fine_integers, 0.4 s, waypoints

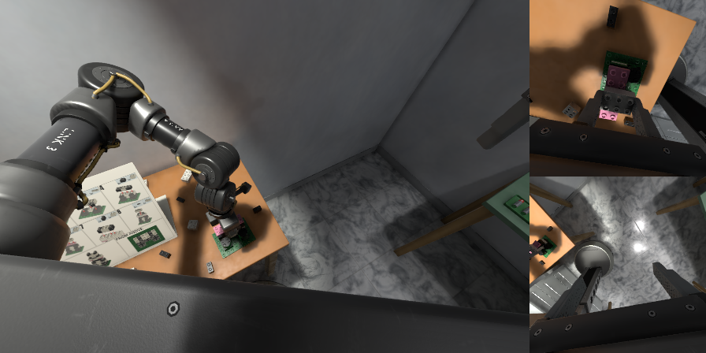R 369 -351 521, 0 0 -100, 18 -98 0, 110. L 342 144 107, 0 0 -100, -80 -60 0, 46. Camera 119 7 738, 55 6 -83, 10 -99 0
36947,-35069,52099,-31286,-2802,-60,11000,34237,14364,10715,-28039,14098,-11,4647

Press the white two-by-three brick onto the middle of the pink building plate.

37054,-35048,52130,-31291,-2776,-48,11000,34233,14343,10790,-28028,14099,-12,5919
